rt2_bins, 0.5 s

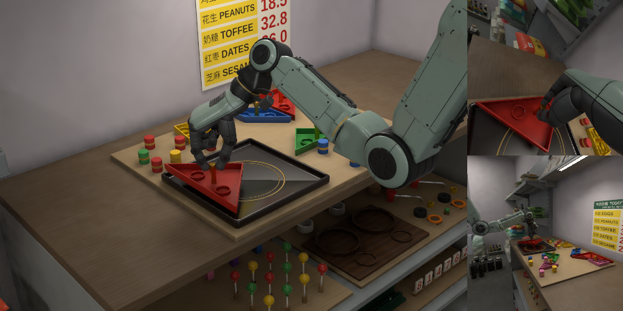R 649 -37 94, 3 2 -100, 82 58 4, 4, tips 20 39 149, 22 70 150, 8 54 78, -13 51 69. Base. Camera -104 876 726, 54 -71 -46, -81 -59 -4

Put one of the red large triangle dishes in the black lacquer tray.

0 127 128 125 132 127 128 255 128 128 128 128 128 128 128 128 128 128 128 128 128 128 128
